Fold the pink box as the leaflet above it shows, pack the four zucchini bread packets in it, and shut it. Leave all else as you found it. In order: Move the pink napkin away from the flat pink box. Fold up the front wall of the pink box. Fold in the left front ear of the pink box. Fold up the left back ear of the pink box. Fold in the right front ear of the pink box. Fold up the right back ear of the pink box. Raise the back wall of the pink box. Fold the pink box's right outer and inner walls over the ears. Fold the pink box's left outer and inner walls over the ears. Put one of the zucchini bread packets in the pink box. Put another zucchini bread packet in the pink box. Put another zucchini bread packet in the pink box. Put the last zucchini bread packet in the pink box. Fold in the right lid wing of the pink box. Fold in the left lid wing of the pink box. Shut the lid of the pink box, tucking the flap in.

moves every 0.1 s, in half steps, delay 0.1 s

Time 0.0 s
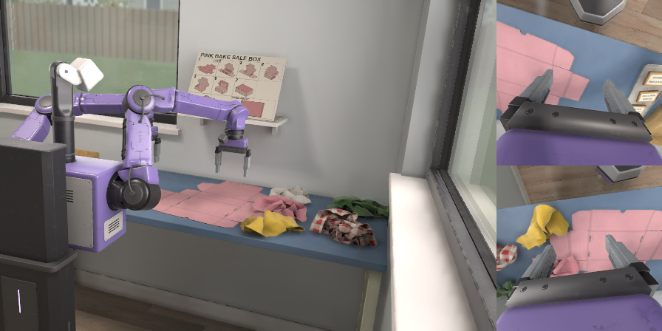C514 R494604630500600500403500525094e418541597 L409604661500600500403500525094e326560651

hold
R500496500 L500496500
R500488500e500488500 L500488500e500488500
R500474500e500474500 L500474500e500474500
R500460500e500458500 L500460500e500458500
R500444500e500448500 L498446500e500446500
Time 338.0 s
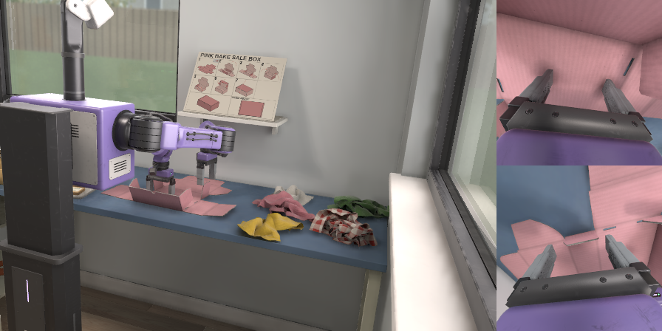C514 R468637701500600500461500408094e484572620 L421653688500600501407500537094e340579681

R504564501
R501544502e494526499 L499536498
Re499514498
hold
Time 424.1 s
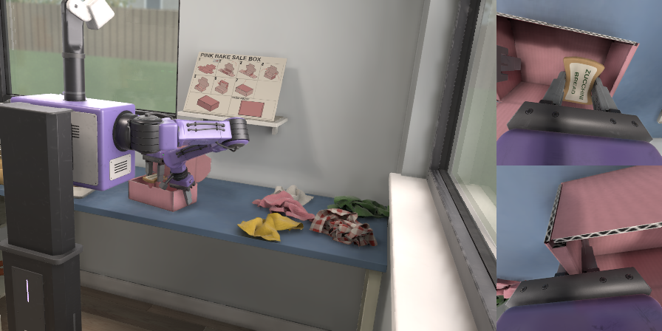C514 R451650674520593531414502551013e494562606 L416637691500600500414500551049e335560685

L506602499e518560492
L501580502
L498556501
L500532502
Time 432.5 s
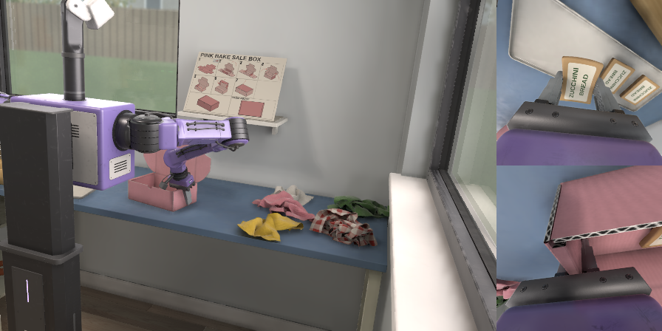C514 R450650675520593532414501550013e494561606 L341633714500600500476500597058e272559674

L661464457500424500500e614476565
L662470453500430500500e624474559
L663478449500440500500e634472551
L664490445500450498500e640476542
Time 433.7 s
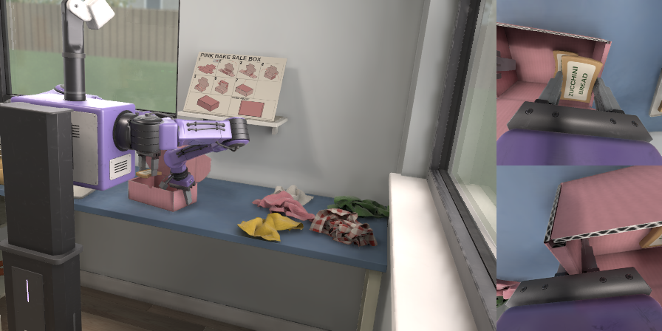C514 R451650674520593532414501551013e494561606 L411630692499600500415499553057e332555686

L530598495e542558490
L513592499e522554493
L504570501
L500550502
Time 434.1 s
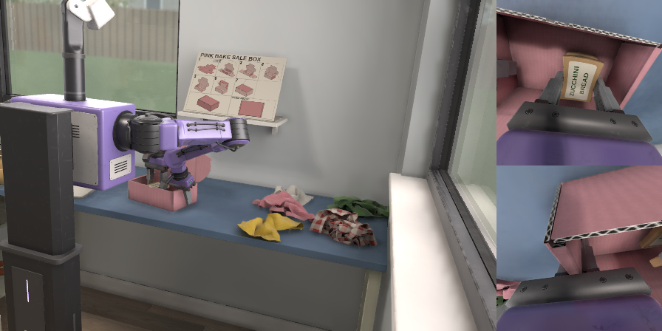C514 R451650675520593532414501550013e494561606 L416644691499600500414500552057e337563685

hold
hold
hold
hold
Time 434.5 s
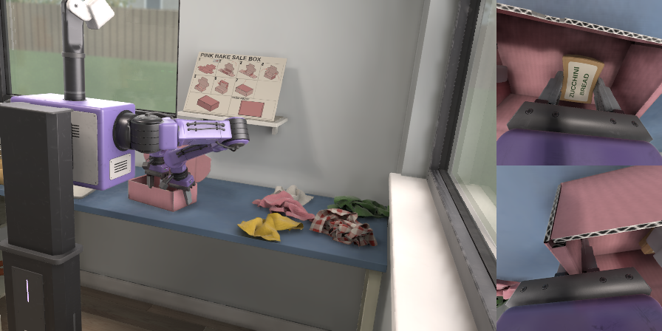C514 R450650674519593532414501550013e494561606 L417648691500600500414500552058e338565684

hold
hold
L500502500500500500514
hold
hold
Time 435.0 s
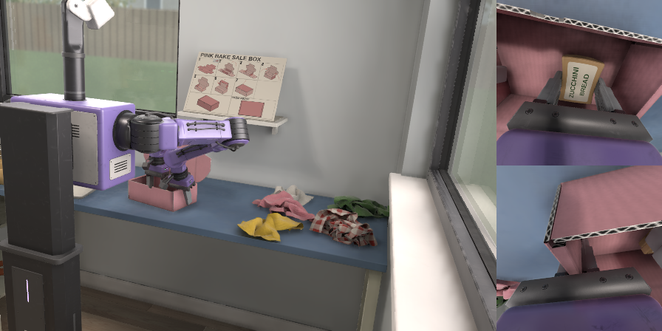C514 R450650674519593532414501551013e494561606 L416649691500600500414500552072e338565684

hold
L500498500500500500503
L500492500
L500480500
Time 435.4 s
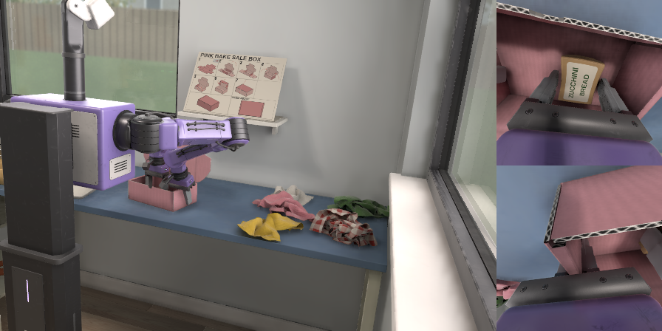C514 R450650674519593532414501551013e494561606 L416649691500600500414500552075e338565684

L498452500
L496424501e482462506
L481398504
L459390509500504500500
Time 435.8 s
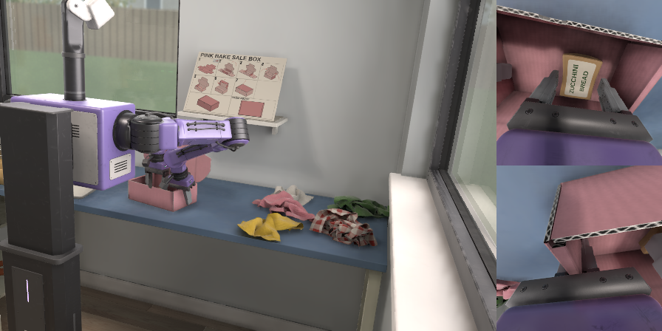C514 R451650675519593532414501550013e494561606 L416642691500600500414500552075e336560685

L424404527500512500500e414446516
L390430547500522502500e387464516
L360460569500532502500e365486513
L341480585500540502500e349506504
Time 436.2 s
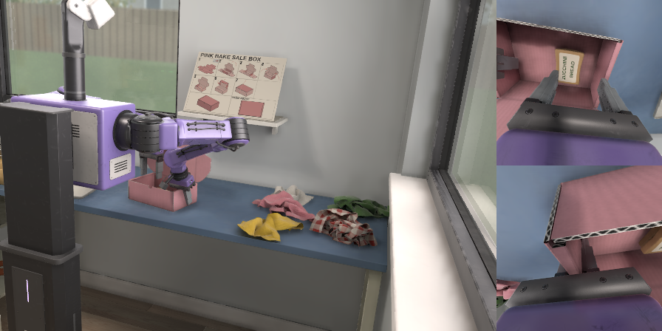C514 R451650674519593532414501551013e494561606 L405628695500600501418500557075e321553688

L331494595498544501500e347512494
L328500598498548501500e355524485
L329508603500556502500e364526475
L330516605500566502500e381532471
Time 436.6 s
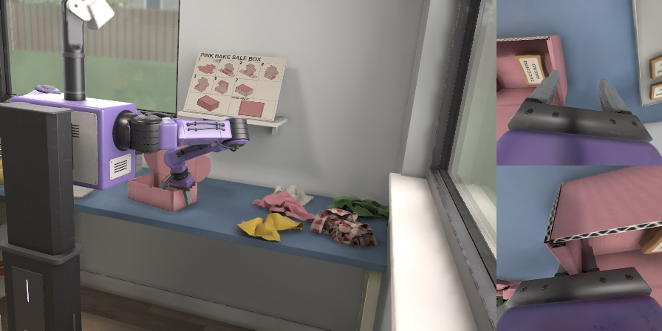C514 R450650674519593532414501550013e494561606 L381626708501600500433501574075e299556686

L333528610501576502500e396536469
L337534613500584500500
L341540614500590500500
L346540611500590500500
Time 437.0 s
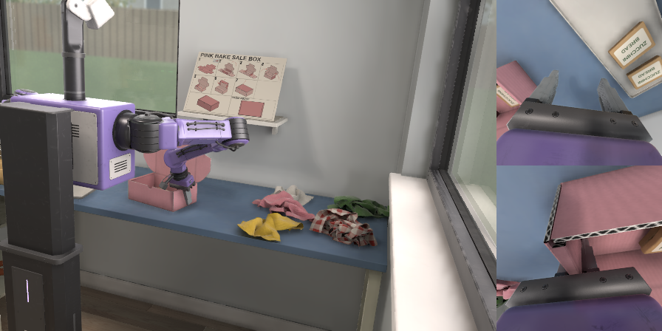C514 R450650674519593532414501550013e494561606 L357630725500600500465500594075e285561682

L368536594502578500500e467528484
L398528572502562500500e477526486
L436518544e487518493
L468508523501522502500
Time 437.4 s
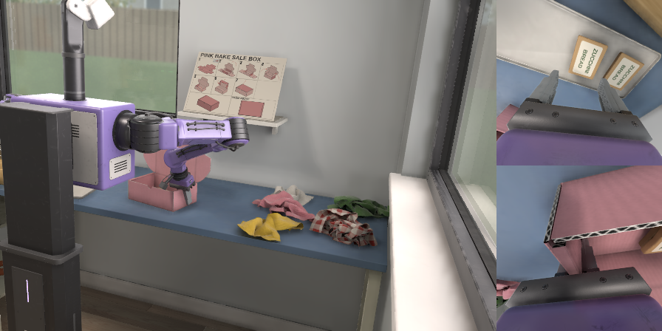C514 R450650675519593532414501550013e494561606 L337635739501600499504501600075e280565679

hold
L497500503
hold
hold
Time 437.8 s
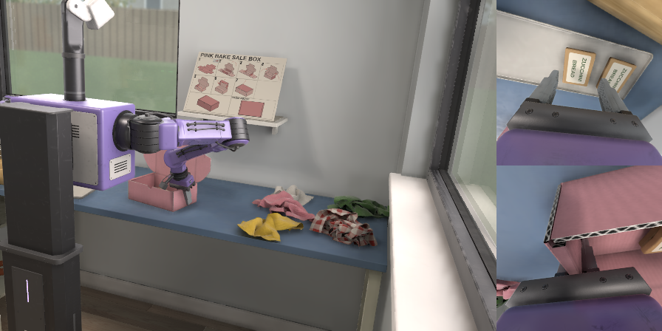C514 R450650674519593532414501550013e494561606 L335636741500600500511500599075e280565679

L500518498
L501536496
L499560494
L499574494500502498500
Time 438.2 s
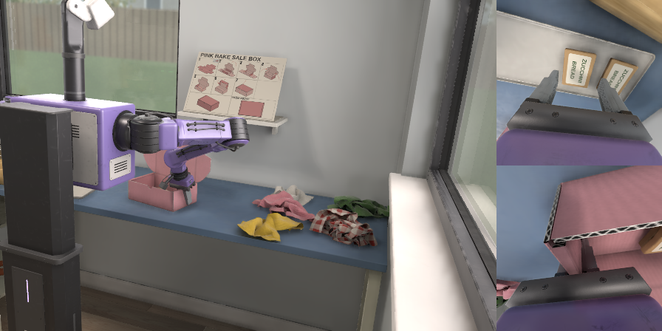C514 R450650674519593532414501550013e495561606 L335640740500600500511500599075e280566679

L499576496
L501566496
L500552498
L500534500
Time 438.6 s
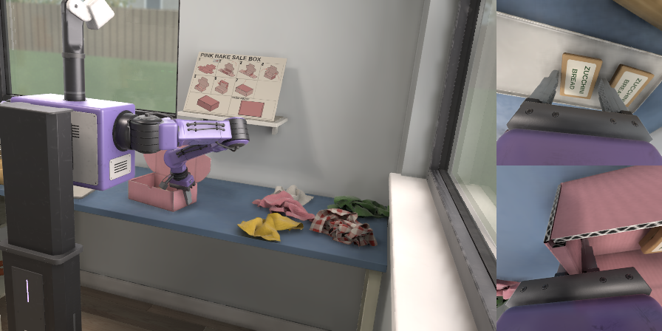C514 R450650675519593532414501550013e494561606 L335650740500600500512500599075e282570680

L500520500
hold
hold
L500504500500500500494
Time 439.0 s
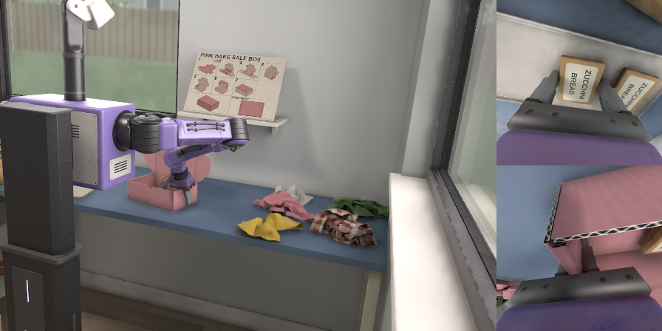C514 R450650674519593532414501551013e494561606 L335653740500600500512500599075e282570680

hold
hold
hold
L500504500500500500489
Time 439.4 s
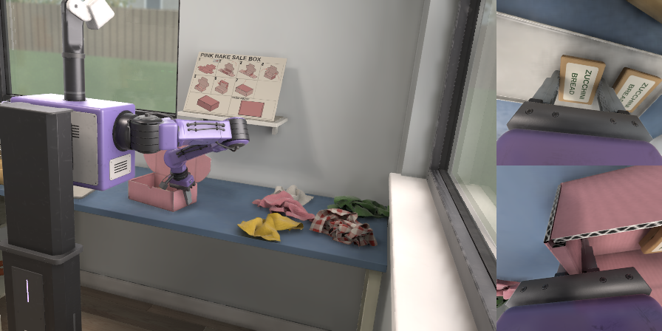C514 R450650674519593532414501551013e494561606 L335653740500600500512500599069e283570680

hold
L500502500
L500490500e498504500
L500474500
L500446500
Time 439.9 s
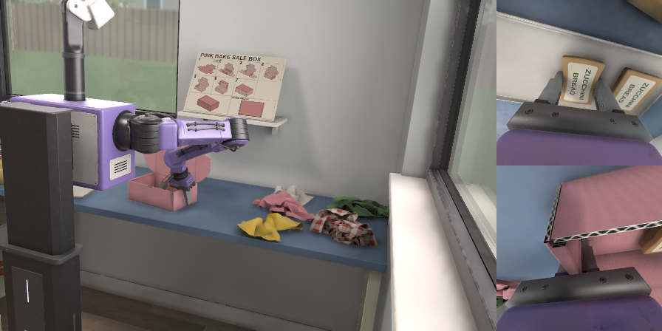C514 R450650675519593532414501550013e494561606 L335652740500600500512500599058e282571680

L500422500
L500412500
L500418500
L500442500
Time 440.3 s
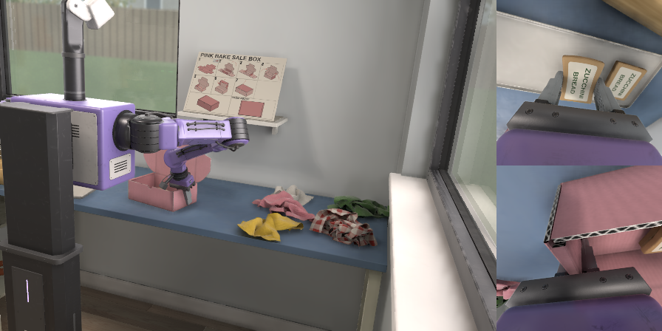C514 R450650674519593532414501551013e494561606 L335640740500600500512500599058e280566679

hold
hold
hold
hold
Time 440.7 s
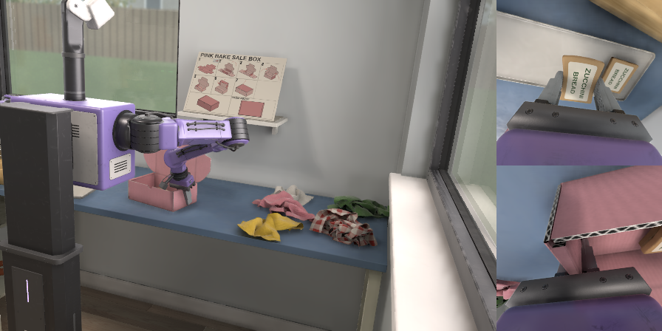C514 R450650674519593532414501551013e494561606 L335636740500600500512500599058e279564679

L520494484500488500500e503502503
L545486468500472500500e505498503
L580478443500452500500e513488507
L607470423500436500500e525480514
L625466411500424500500e537474519
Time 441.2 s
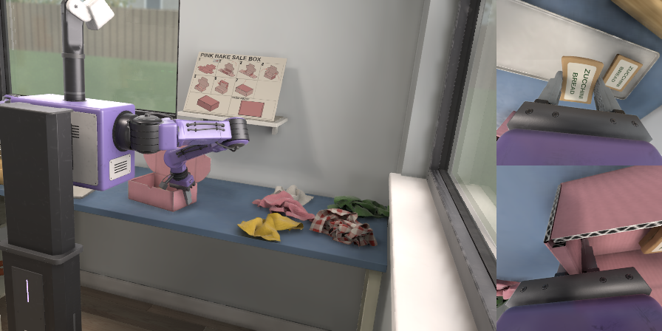C514 R450650675519593532414501550013e495561606 L341634735500600500497500600058e281563680

L632464405500420500500e554472523
L637464404500418500500e565470528
L639468402498422500500e579468530
L642476405498430500500e588468528
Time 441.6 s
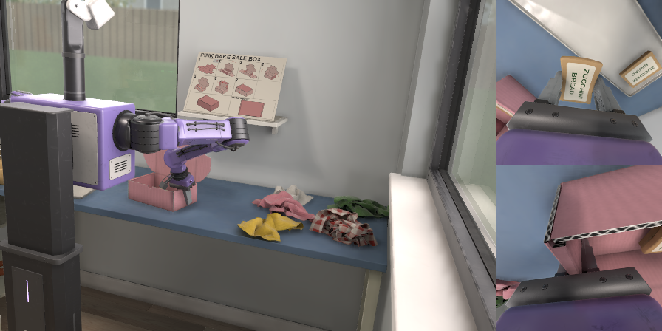C514 R450650674519593532414501551013e494561606 L361629721500600501458499591058e289559684

L644486405498440500500e603476527
L647492410500448500500e618476523
L649496411500454500500e628478517
L651498413500456500500e632484509
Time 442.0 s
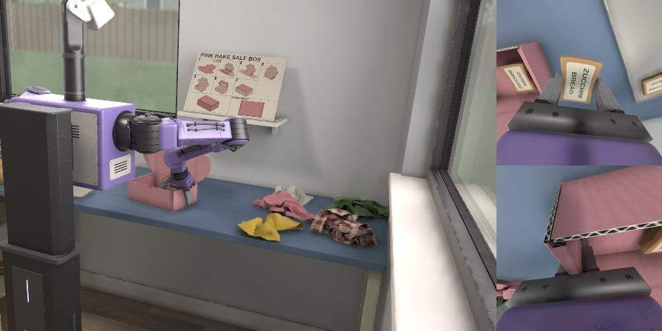C514 R450650674519593531414501550013e495562606 L383627708499600500432500573058e306555687

L649500413500458498500e638488501
L640514423500464498500e629498492
L625532436500470498500e621512486
L599556456e603528484
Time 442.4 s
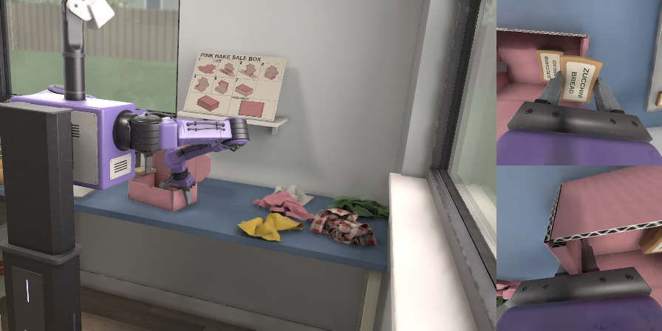C514 R451650674519593532414501551013e494561606 L405627695499600500418499557058e326554687

L572578476e576546485
L542586490e548550489
L521582497e527548492
L506566499e515538496
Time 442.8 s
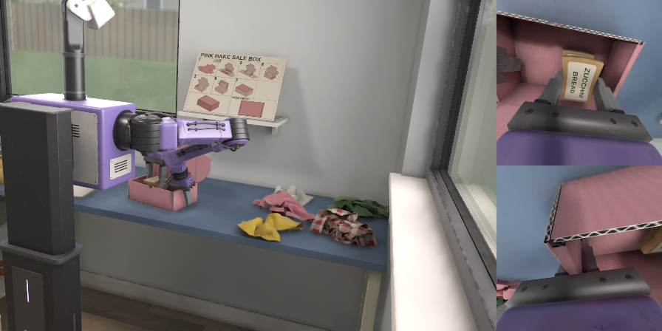C514 R451650674519593531414501550013e494561606 L416638691499600500414499552058e336560685

L502546500e507528498
hold
hold
L500504502
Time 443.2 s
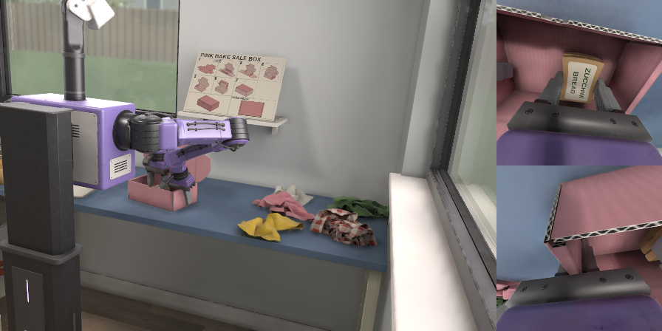C514 R450650674519593531414501550013e494561606 L417645691500600500415500552058e337564685

hold
hold
L498500500500498500500
hold
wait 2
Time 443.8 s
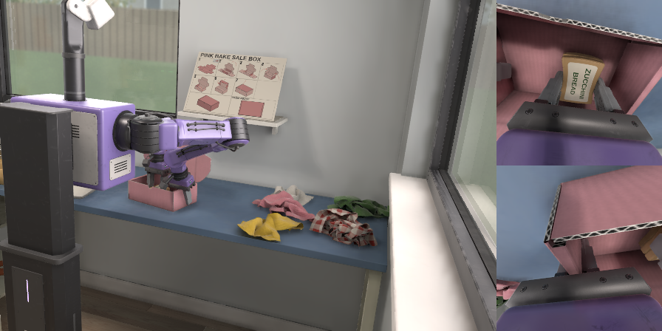C514 R450650674519593531414501551013e494561606 L417645691500600500414500551058e337564685

L500500500500500500514
hold
hold
hold
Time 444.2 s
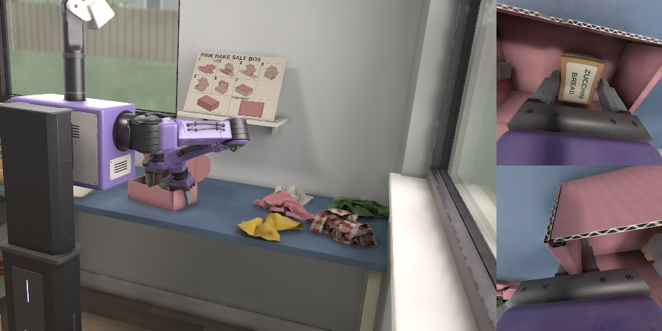C514 R450650674519593531414501550013e494561606 L417645691500600500414500551072e337564685

L500500500500500500505
L500496500
L500490500
L498468501
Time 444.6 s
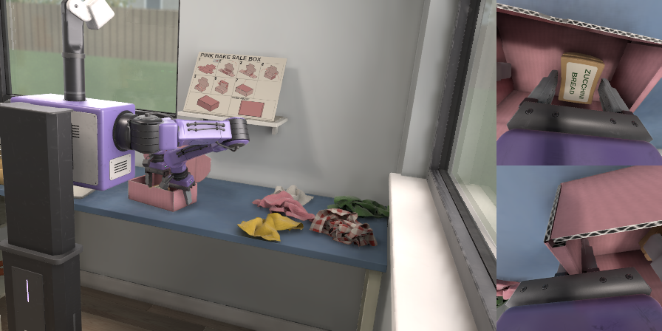C514 R450650674519593531414501550013e494561606 L417645691500600500414500551077e337563685

L496442501
L481418504e467454508
L459404507500500498484e448442512
L424412523505496497500e407448517
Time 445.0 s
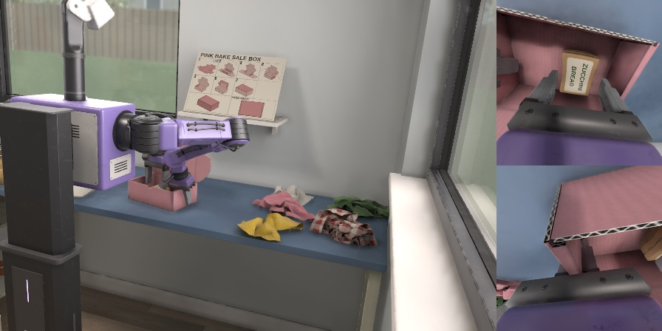C514 R451650674519593531414501550013e494561606 L415635691500600501414500551061e334557686

L390434545512494495485e377454515
L362458567518490492500e345470510
L344478584523488489485e332480498
L336490592526486488500e325492484
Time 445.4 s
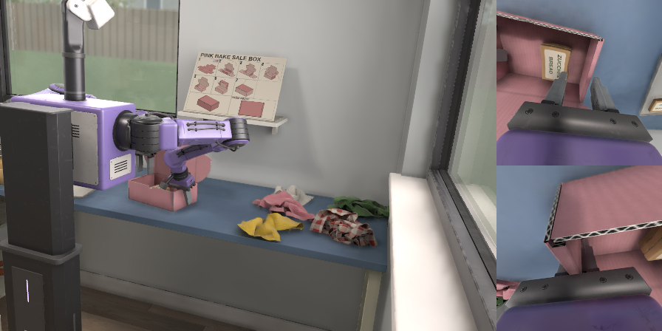C514 R451650674519593531414501550013e495561606 L397626699504600508412500548031e314551688

L334496598526484488495e326502470
L343502606523482489500e343512462
L354508619518482492500e372520461
L369516633512480495500e409526468
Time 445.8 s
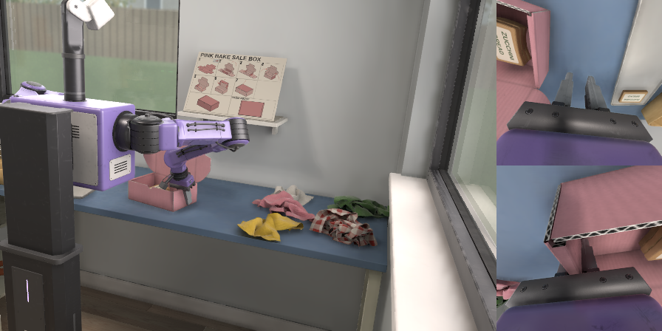C514 R450650674519593531414501550013e495561606 L373626715510597521408500540026e289552683

L382524648507480498500e446524479
L390528656502478500500e479526493
L395530662502478500500e500524502
L397530662502476500500e516526510
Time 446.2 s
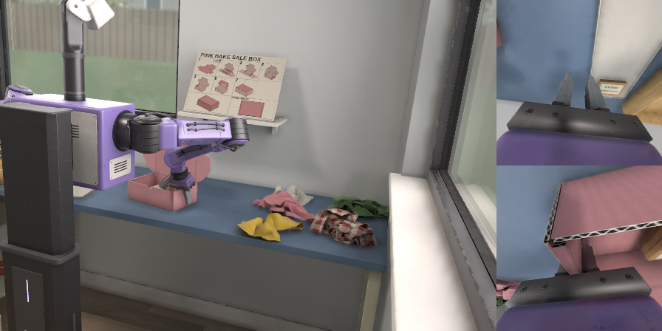C514 R450650674519593531414501550013e494561606 L356630737508597524405500530026e283556681

L399530661502478500500e531526516
L410526643502480500500e540526520
L428522616502484500500e545524519
L452514581502488500500e536522515
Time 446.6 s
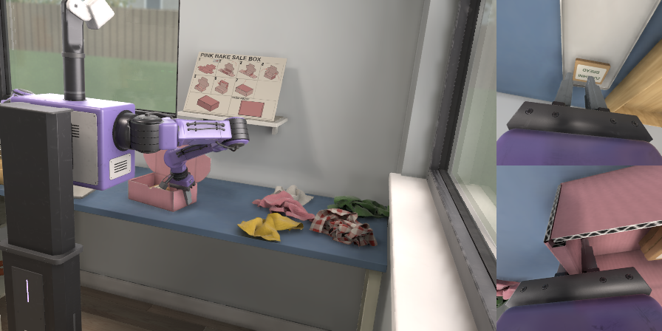C514 R450650674519593531414501550013e494561606 L342634759505597525402500520026e288560683

Le522514510
hold
hold
hold
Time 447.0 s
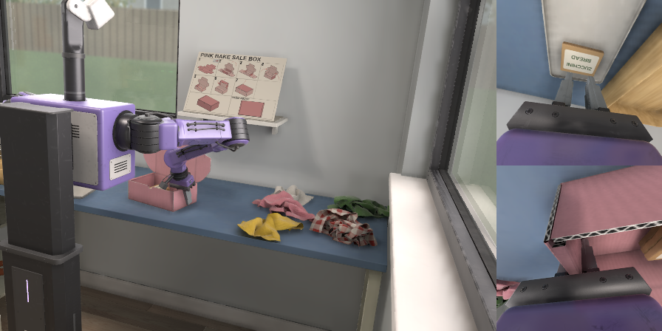C514 R450650674519593531414501551013e494561606 L339635765504597525401500517026e290562684

hold
L502500500500512502504
L502500500497528503513
L500500498494552507500
L500502498491574510510
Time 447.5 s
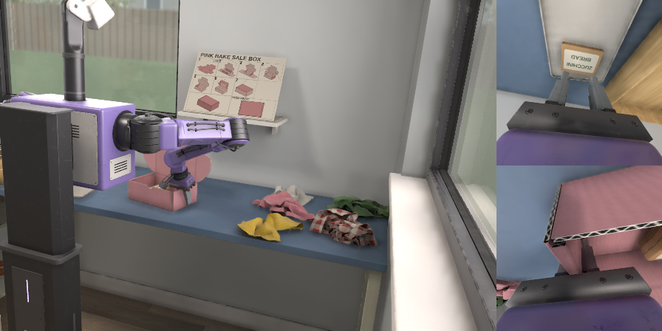C514 R450650674519593531414501550013e494561606 L339635765506597524404499527039e291562684

L501502496490592514500
L501502496490602516509
L501502496490606516500e531516509
L499502496490608516510
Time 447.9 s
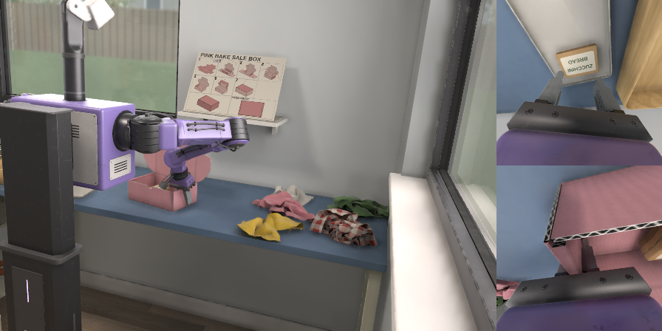C514 R450650674519593531414501550013e495561606 L339635765508598516428495569058e294564685

L499502496490608516500
L497502495488608516510e547520511
L499502498488606516500
L497502497490602516503
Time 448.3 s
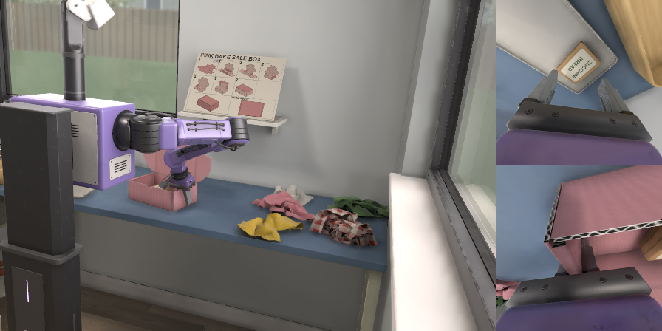C514 R450650674519593531414501550013e494561606 L339636764506600506476496597078e300566686

L497502497490586514500
L497502497493568511500
L499500498496542507500
hold
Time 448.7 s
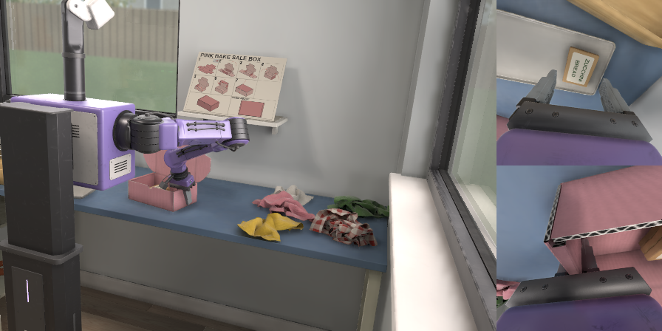C514 R450650674519593531414501550013e494561606 L338636764501600500516500599081e306567687

hold
hold
hold
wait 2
L500518500
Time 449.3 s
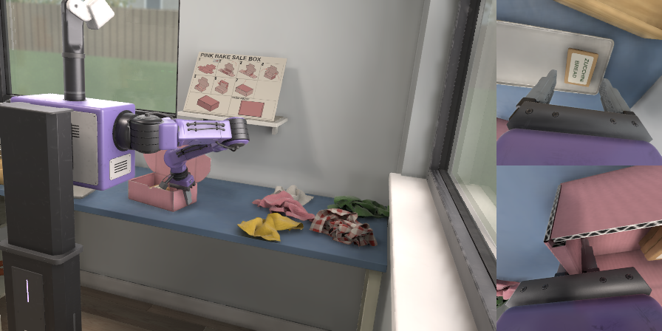C514 R450650674519593531414501550013e494561606 L338636764500600500520500598081e306567687

L500538498500502500500
L500560498
L503572497
L500572498
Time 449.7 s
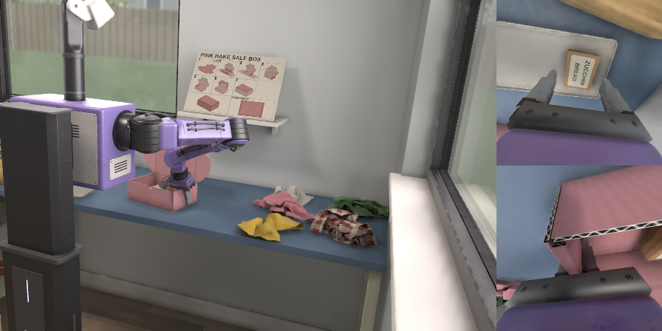C514 R450650674519593531414501550013e494561606 L339643764500600500521500598081e308570687

L500566498
L500550500
L500536500
hold
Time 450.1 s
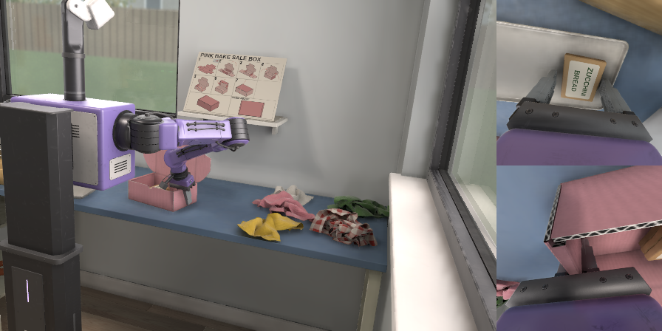C514 R450650675519593531414501550013e494561606 L339652763500600500521500598081e312575687

L500510500
hold
L500504500500500500491
hold
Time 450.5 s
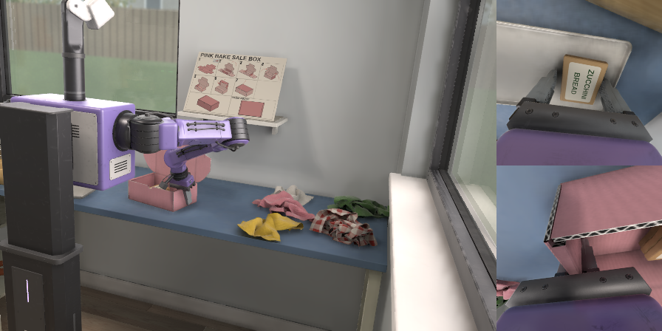C514 R450650674519593531414501551013e494561606 L339653763500600500521500598081e313575687

hold
hold
L500504500500500500486
hold
